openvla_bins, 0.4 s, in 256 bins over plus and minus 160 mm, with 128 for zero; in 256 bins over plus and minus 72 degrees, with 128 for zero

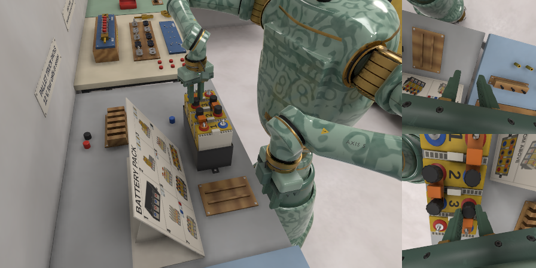R -18 -126 978, -1 73 68, -85 35 -40, 25. L 164 147 664, -1 74 68, 24 66 -71, 32. Base. Camera 772, 1 -74 -68

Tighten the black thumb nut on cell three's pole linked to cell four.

129 128 128 127 196 190 0 128 128 128 128 128 128 74 128 128 128
